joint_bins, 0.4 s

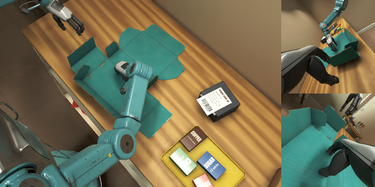R joints 60 5 -51 52 69 -64 -54, 561 1 798, 1 0 -100, 17 99 0, 62, tips 14 11 125, 21 89 126, 4 87 125. L joints 56 54 -46 83 106 -67 -59, 526 275 920, 5 -19 -98, -34 92 -20, 70, tips 15 -5 124, 21 -90 125, 4 -89 125. Torso joints 295. Base. Camera 217 -461 1858, 29 31 -90, 71 -71 -2

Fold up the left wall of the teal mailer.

128 128 128 128 128 128 128 207 129 124 127 128 128 128 127 130 127 114 121 130 116 130 136 109 187 128 128 128 128 128 128 128 128 128 128 128 128 128
